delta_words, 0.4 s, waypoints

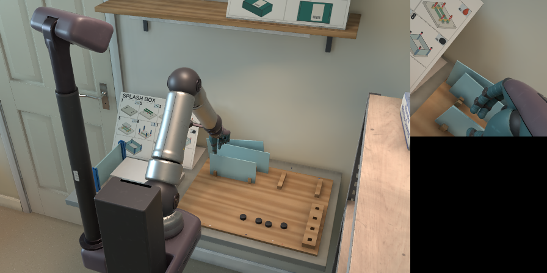R 39 1031 1562, 2 100 6, 28 -6 96, 21, tips 15 29 125, 24 64 126, 7 65 125, -10 40 66, -21 39 60. Base. Camera 1202, 0 53 85, 100 1 0

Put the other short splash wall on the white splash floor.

R right 71 down 16 near 2 cw 5t500500500i500500500m500500500r500500500l500500500
